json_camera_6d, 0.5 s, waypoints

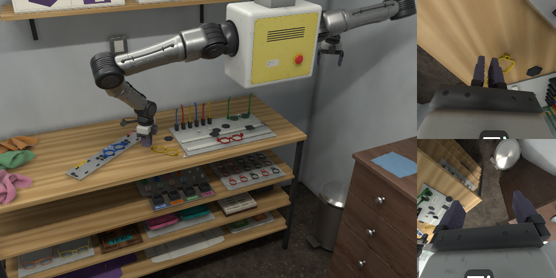R 605 -386 1936, -1 86 51, 98 10 -15, 94. L -275 17 1717, -5 85 52, 24 -50 84, 12. Base. Camera 959, 0 -86 -51
{"right": {"position": [0.605, -0.386, 1.936], "rotation": [0.177, -0.499, 0.848, 0.984, 0.096, -0.149], "gripper": 0.094}, "left": {"position": [-0.275, 0.017, 1.717], "rotation": [-0.971, -0.160, 0.179, 0.236, -0.495, 0.836], "gripper": 0.012}, "base": [0.000, 0.000, 0.000]}

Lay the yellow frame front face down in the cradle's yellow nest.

{"right": {"position": [0.605, -0.386, 1.936], "rotation": [0.177, -0.499, 0.848, 0.984, 0.096, -0.149], "gripper": 0.094}, "left": {"position": [-0.208, 0.011, 1.748], "rotation": [-0.917, -0.209, 0.339, 0.398, -0.467, 0.790], "gripper": 0.058}, "base": [0.000, 0.000, 0.000]}
